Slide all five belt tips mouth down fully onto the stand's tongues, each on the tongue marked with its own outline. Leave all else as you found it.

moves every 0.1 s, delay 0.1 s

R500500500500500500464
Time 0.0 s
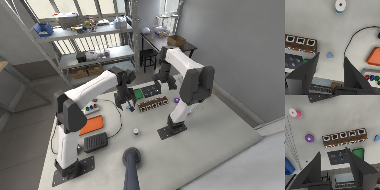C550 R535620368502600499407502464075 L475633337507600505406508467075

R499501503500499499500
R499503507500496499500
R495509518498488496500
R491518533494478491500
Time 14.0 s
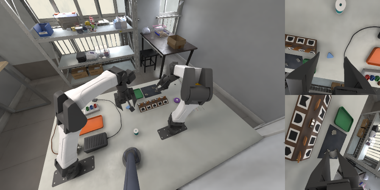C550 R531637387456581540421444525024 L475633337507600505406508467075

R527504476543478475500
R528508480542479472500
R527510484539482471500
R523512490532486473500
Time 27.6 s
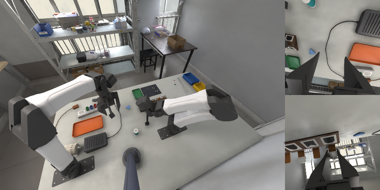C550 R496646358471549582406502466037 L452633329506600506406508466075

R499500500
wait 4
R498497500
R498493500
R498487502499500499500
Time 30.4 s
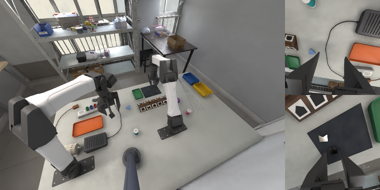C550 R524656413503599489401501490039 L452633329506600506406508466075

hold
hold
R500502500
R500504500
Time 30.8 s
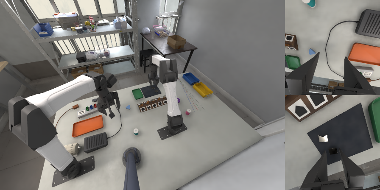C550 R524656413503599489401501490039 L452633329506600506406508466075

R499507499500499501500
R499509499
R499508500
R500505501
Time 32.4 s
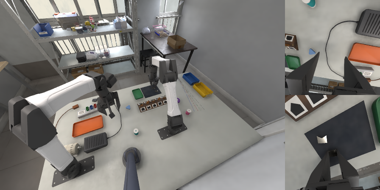C550 R524659413502599488400501491024 L452633329506600506406508466075

R496496500500541501500
R496498501499551501500
R497499502499556501500
R497499503499555500500
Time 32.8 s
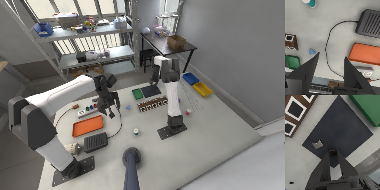C550 R525658412497599489407501536024 L452633329506600506406508466075

R498501503499545500500
R499503502500534500500
R499504501500519500500
R499504500500509501500
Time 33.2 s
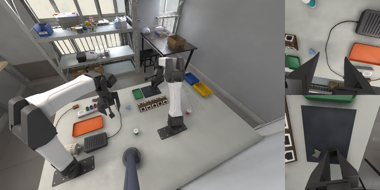C550 R527659411491599492446502584024 L452633329506600506406508466075

hold
hold
R500500500500500500500
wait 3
R500500500500500500515
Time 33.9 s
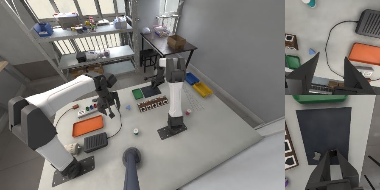C550 R527659411489599493449501586024 L452633329506600506406508466075

hold
R500501501
hold
hold
hold
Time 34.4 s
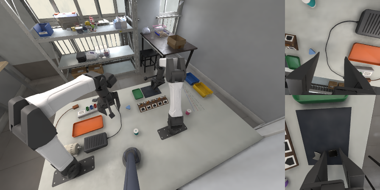C550 R527659411489599493449501586039 L452633329506600506406508466075

R499499500499500501500
R499498499497500504500
R498497498492500514500
R498496498486500524500
R498498499485500527500
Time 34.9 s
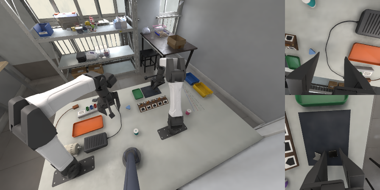C550 R526659410479597486449501586039 L452633329506600506406508466075

R499500500488500523500
R500502500492500514500
hold
R500502499499500502500
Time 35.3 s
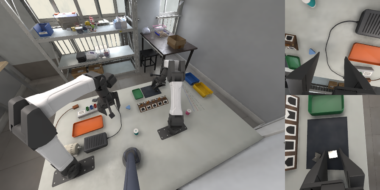C550 R526661410455585473449500586039 L452633329506600506406508466075

hold
hold
R500502499500499499461
hold
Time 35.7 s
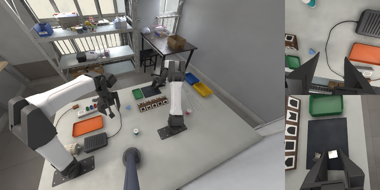C550 R526661410454585474450500587039 L452633329506600506406508466075

R499502501500500500500
R500502501
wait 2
R499499500501499500500
R499494499504498500500
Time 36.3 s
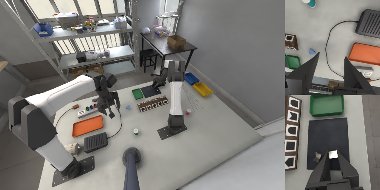C550 R526661410454585473449500586024 L452633329506600506406508466075

R499481494511493499500
R500469488519488499500
R500462479527482498500
R501461472532477496500
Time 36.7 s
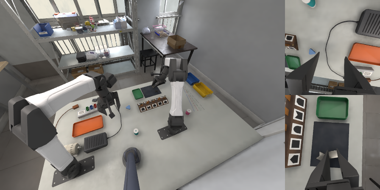C550 R525653408457589482441487580024 L452633329506600506406508466075

R502463465536475494500
R505469462537475493500
R507477460536476492500
R508484460536477490500
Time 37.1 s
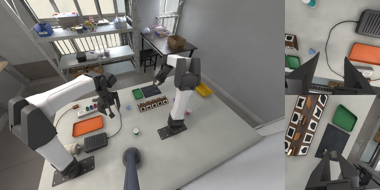C550 R525637396465593512419463545024 L452633329506600506406508466075

R510491462536478489500
R511498465536479488500
R512504469536480486500
R512509473536481486500
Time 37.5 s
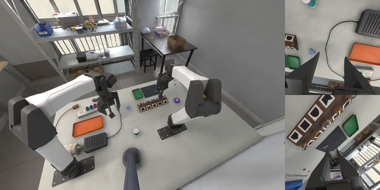C550 R527632380470582549405467498024 L452633329506600506406508466075

R512514478535483485500
R512518483534486485500
R510518490528490488500
R507516496522493491500
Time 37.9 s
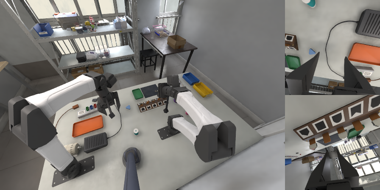C550 R530637372472560574405492470024 L452633329506600506406508466075

R504512499513496494500
R502508500507498497500
hold
hold
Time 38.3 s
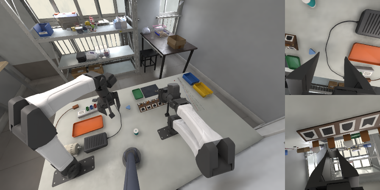C550 R531640371472553580406501466024 L452633329506600506406508466075

hold
R500503500
R500506500
R500508500
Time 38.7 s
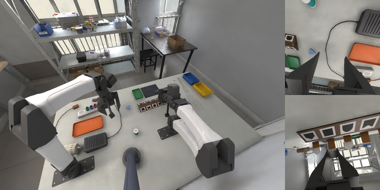C550 R531642370472553580406501466024 L452633329506600506406508466075

R500507501
hold
hold
R500501500
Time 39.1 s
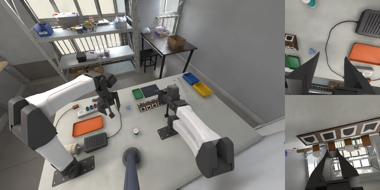C550 R531643371472553580406501466024 L452633329506600506406508466075

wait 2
R500503500
R500505500
R500507500
R500507500
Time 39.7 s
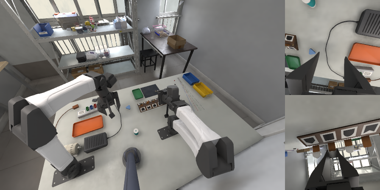C550 R531644371472552580406501466024 L452633329506600506406508466075

R500505500
hold
R500503500
hold
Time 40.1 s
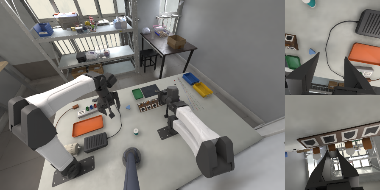C550 R531645371472552580406501466024 L452633329506600506406508466075

hold
R500502500499500500515
R500501500
R500500500
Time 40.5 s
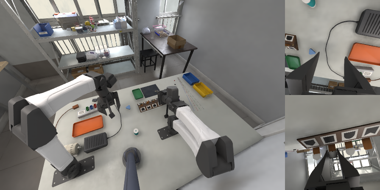C550 R531646371472553580406501466039 L452633329506600506406508466075

hold
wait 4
R500497500
R500493500
R500484501500499499500
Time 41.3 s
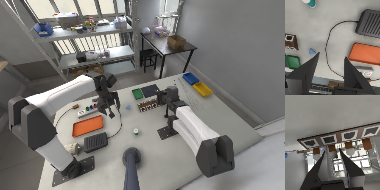C550 R531645371472553580406501466039 L452633329506600506406508466075

R501476501498498496500
R502469504495494490500
R505469507490489482500
R506473514486483475500
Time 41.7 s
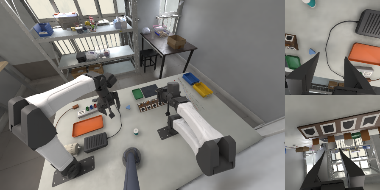C550 R531635372473558577408507462039 L452633329506600506406508466075

R506481520482478471500
R503491526481474470500
R501500531479471471500
R499513535478469473500
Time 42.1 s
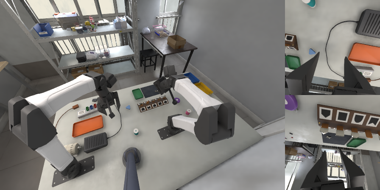C550 R530630380480582553429525434039 L452633329506600506406508466075

R498524537478467475500
R496536535478467478500
R494544533478467481500
R494547526480472486500
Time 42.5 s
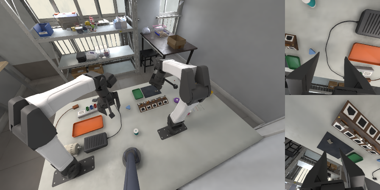C550 R528639392490596525465520408039 L452633329506600506406508466075

R495542518485478490500
R497529510490487495500
R499516504495494497500
hold
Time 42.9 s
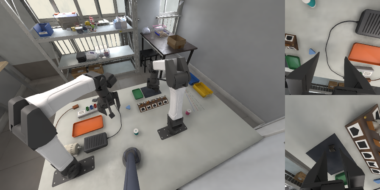C550 R525655399500600502497502400039 L452633329506600506406508466075

hold
hold
R500502501
R499504501500499500500
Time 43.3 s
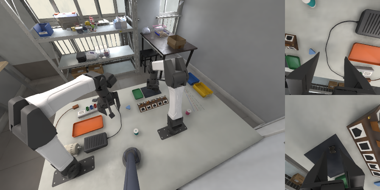C550 R525656399501600501497501400039 L452633329506600506406508466075

R499507501
R499509500
R499508500
R500506500
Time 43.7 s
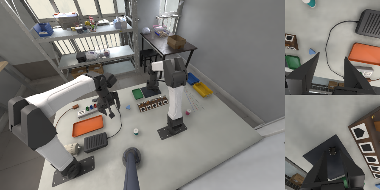C550 R525659399501600501498501400039 L452633329506600506406508466075

R500503500
hold
hold
R500502500500500500461
hold
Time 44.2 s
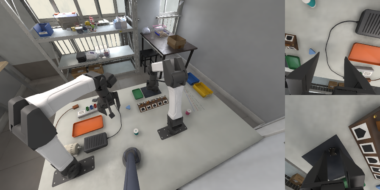C550 R525659399501600501498501400039 L452633329506600506406508466075

hold
hold
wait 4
R499500500
R499498500500502500500
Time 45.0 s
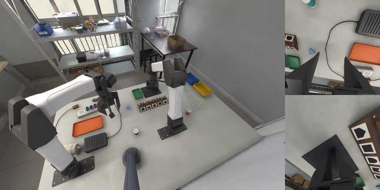C550 R525659399501600501498501400016 L452633329506600506406508466075

R500496500500513500500
R500495500500526501500
R500497499500539501500
R501499498499546500500
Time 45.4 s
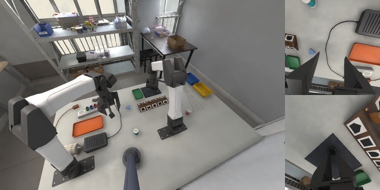C550 R525658400501600501477502403016 L452633329506600506406508466075

R500502498499542500500
R499503499499532500500
R500504500499518500500
R500504500
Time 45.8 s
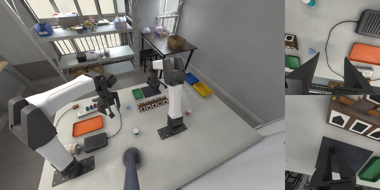C550 R526659402501600500433501426016 L452633329506600506406508466075

R500503500500502500500
hold
hold
R500500500
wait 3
R500500500500500500523
R500501500
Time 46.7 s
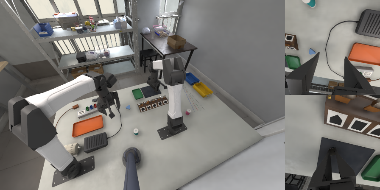C550 R526659402501600500432501427021 L452633329506600506406508466075

hold
R501501500500501500500
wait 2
R499499499500499500500
R499496499500496500500
R501494500500485499500
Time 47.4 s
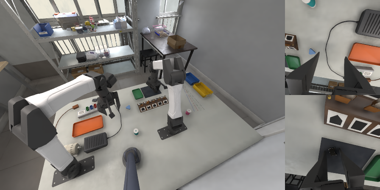C550 R526659402502600500432501427039 L452633329506600506406508466075

R501494501500473498500
R502495501498460494500
R502497502497452489500
R503498503498448484500
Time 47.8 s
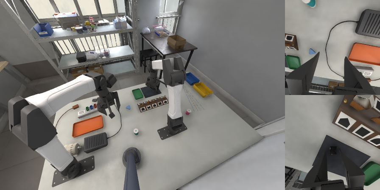C550 R526657400506600500464502407039 L452633329506600506406508466075

R502499503500448482500
R502499503503448480500
R501498503506448480500
R500498503508452482500
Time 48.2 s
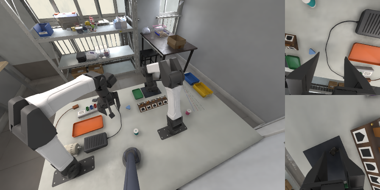C550 R526658398524597508523503403039 L452633329506600506406508466075

R500499502509458484500
R500503501508471489500
R500506500505484495500
R500506500
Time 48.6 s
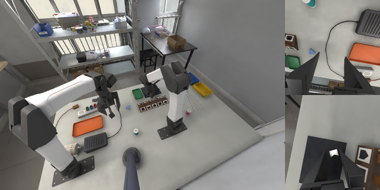C550 R527660396532588535572501430039 L452633329506600506406508466075

R500504500
R500502500500499499500
hold
hold
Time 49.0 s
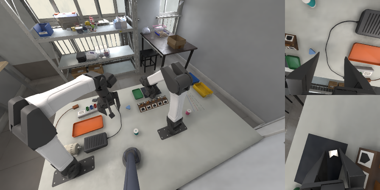C550 R527661396532587537574502433039 L452633329506600506406508466075

R500501501500500500461
hold
hold
hold
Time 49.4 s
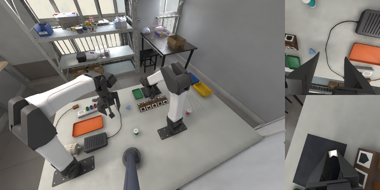C550 R528661396533587537574501433024 L452633329506600506406508466075

R498501501
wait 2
R498498501501500502500
R497493499503502503500
R495481494508508508500
R493470487514516514500
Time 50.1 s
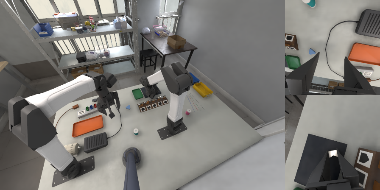C550 R527659396531587538572504431024 L452633329506600506406508466075

R491463478520524521500
R489462470523529528500
R489467466524531534500
R489474464522531537500
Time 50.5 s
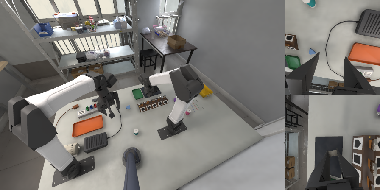C550 R523647390523583550549535420024 L452633329506600506406508466075

R488482465519530539500
R486488466517530542500
R484494468514528544500
R482499469512526546500
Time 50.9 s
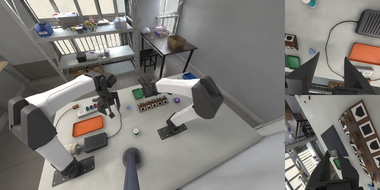C550 R518638379506574567491567426024 L452633329506600506406508466075

R480503471509524547500
R478507472506523549500
R477509474503521549500
R477510477500518547500
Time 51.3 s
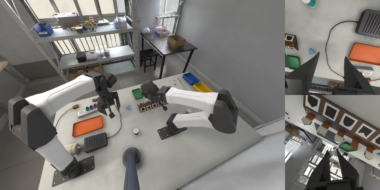C550 R512636368485561578427546450024 L452633329506600506406508466075

R480510482499514540500
R485509487498510530500
R491507492499506518500
R496504496500503509500
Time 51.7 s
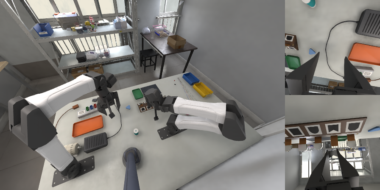C550 R508639362472551581407506464024 L452633329506600506406508466075

R499502499
hold
hold
hold
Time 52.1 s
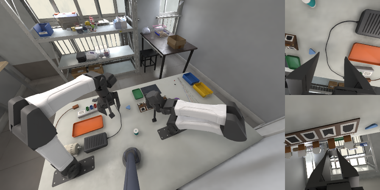C550 R508640362471550582406502466024 L452633329506600506406508466075

R499501501
R499501502
hold
R499500501
hold
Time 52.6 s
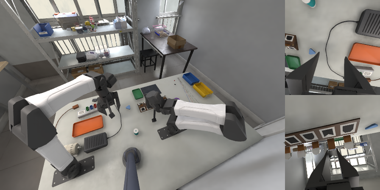C550 R508641362471549582406502466024 L452633329506600506406508466075

hold
R499501500
R499503500
R500505501
R500505500
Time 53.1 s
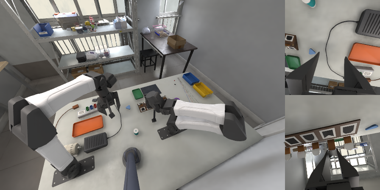C550 R508642362471549582406501466024 L452633329506600506406508466075

R500504500
hold
hold
hold
R500504499
